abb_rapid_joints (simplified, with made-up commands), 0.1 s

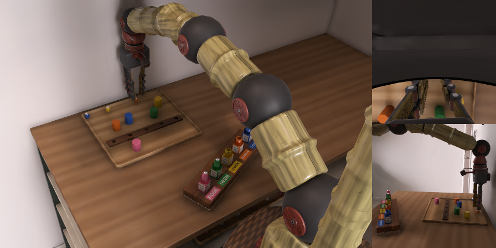R joints 20 59 13 40 0 66 -4, 809 -288 57, 3 -1 -100, -28 -96 0, 28. Torso joints 185. Base. Camera -36 504 878, 47 -61 -65, -77 -63 4
MoveAbsJ [20.4,59.3,12.8,40.4,0.2,65.6,-4.2], v10, fine, tool0;
g_MoveTo 28.1;
Set_torso [185.4];
Set_base [0.0,0.0,0.0];

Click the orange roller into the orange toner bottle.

MoveAbsJ [20.4,59.5,12.8,40.2,0.2,65.5,-4.2], v10, fine, tool0;
